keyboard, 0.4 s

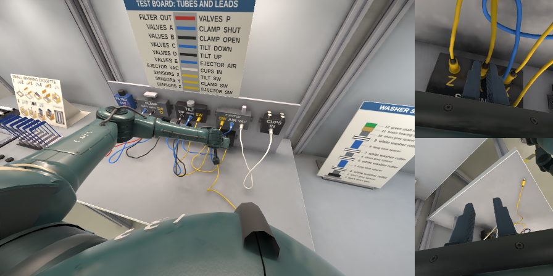R 482 309 29, -28 92 27, -69 1 -73, 28. L 56 522 478, 16 79 59, -97 1 26, 11. Base. Head 15 45. Camera 591, 0 71 71, 100 0 0

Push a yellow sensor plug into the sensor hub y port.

L> w14 x11
